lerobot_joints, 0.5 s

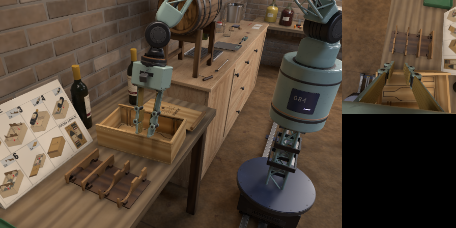R joints 39 50 95 23 25 122, 767 -521 165, 26 0 -97, -1 -100 0, 36. Torso joints 241. Camera 1475 -87 730, -78 -36 -52, -44 90 3
{"j1.pos": 38.7, "j2.pos": 50.0, "j3.pos": 95.1, "j4.pos": 22.5, "j5.pos": 24.7, "j6.pos": 122.2, "grip.pos": 20, "t1.pos": 240.7}

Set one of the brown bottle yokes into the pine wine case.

{"j1.pos": 33.4, "j2.pos": 55.6, "j3.pos": 87.6, "j4.pos": 27.3, "j5.pos": 22.9, "j6.pos": 123.2, "grip.pos": 20, "t1.pos": 240.7}
